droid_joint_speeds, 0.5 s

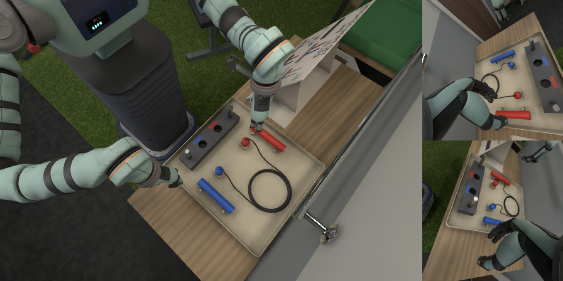R joints 56 57 -40 106 101 -106 30, 500 -229 891, -14 -38 -92, 59 71 -38, 38, tips 13 14 105, 20 64 105, 5 64 105. L joints 68 15 -19 80 89 -140 40, 570 80 945, -13 38 -91, -59 71 38, 37, tips 13 -14 105, 20 -64 105, 5 -64 105. Torso joints 216. Base. Camera 669 -209 1469, -25 26 -93, 74 67 -1

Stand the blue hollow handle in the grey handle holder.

[0.36, -0.50, -0.26, -0.66, 0.11, -0.25, -0.56, 0.54, 0.000, 0.000, 0.000, 0.000, 0.000, 0.000, 0.000, 0.000, 0.000, -0.03, 0.00, -0.04, -0.31, 0.02, 0.03, -0.79, 0.54, 0.000, 0.000, 0.000, 0.000, 0.000, 0.000, 0.000, 0.000, 0.000, 0.000, 0.000, 0.000, 0.000]
